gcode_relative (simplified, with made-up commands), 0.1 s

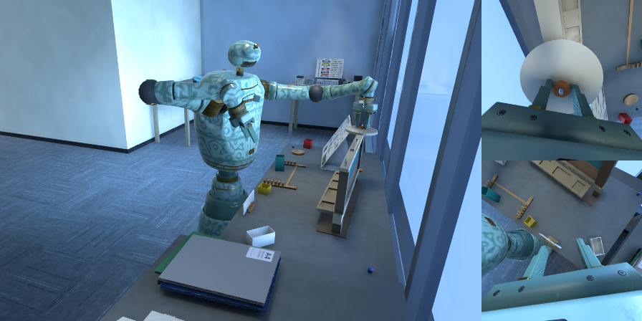R 326 -332 382, 25 40 -88, 84 -54 -1, 56. L 626 335 327, 0 0 -100, -95 30 0, 38. Base. Camera 915 -1426 744, -47 81 -35, 86 51 2

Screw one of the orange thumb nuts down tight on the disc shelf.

T2 G91 G1 X-0.2 Y-0.3 Z0.6 A0.5 B0.0 C11.8 S38.2
